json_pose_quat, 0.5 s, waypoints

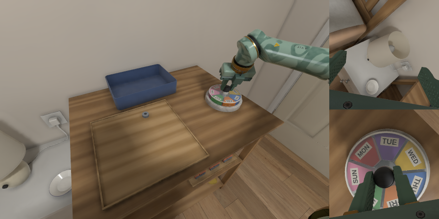R 564 -500 875, 29 -16 -94, -50 -86 -1, 29. L 399 460 1166, 70 29 -66, 65 -63 42, 110. Base. Head -25 43. Camera 212 -35 1222, 66 -31 -68, -42 -91 0
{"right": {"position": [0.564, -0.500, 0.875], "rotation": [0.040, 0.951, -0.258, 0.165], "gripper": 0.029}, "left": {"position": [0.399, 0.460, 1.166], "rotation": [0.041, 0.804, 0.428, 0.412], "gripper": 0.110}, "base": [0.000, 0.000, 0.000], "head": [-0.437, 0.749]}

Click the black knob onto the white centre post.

{"right": {"position": [0.565, -0.499, 0.879], "rotation": [0.038, 0.951, -0.257, 0.165], "gripper": 0.016}, "left": {"position": [0.400, 0.459, 1.166]}}
